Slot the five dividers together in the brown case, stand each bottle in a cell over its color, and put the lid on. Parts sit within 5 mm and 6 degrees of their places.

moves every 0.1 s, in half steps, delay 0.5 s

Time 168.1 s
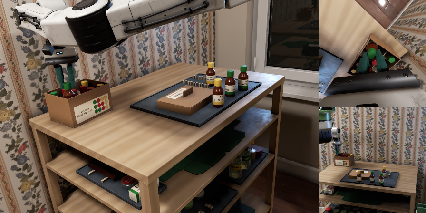C522 R419573477500600501401500487023e463517407

hold
R502500500
hold
hold
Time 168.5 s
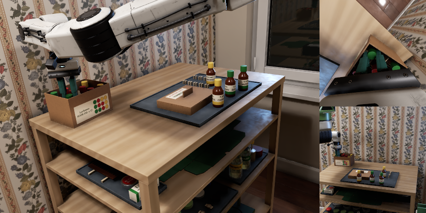C522 R418582477500600501401500487023e465522408

R500500500500500500510
R500500500500500500505
hold
hold
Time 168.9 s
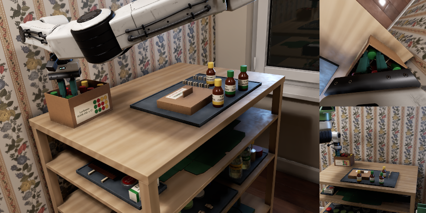C522 R418583477500600500401500487023e465523408

hold
hold
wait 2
R500470500
R504440501
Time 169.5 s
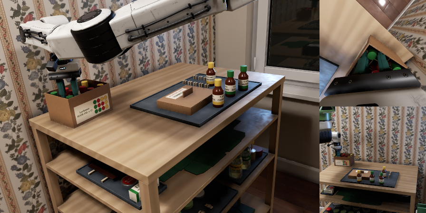C522 R418583477500600500401500487028e465523408

R522414511500504500500e489456492
R548414524500506500514
R581442543500510500500
R605478556500514500500
R616498562498516500500e501512525
R618500562498516498500e500508533
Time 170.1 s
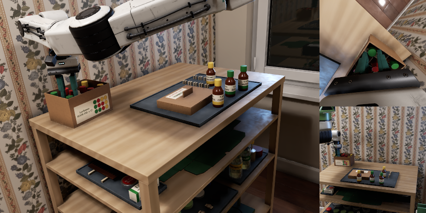C522 R419577477500600501401500487028e464520408

R620500563500516498500
R618500562500516500500
R618500562500516500500
R618500562500516498500e504502564
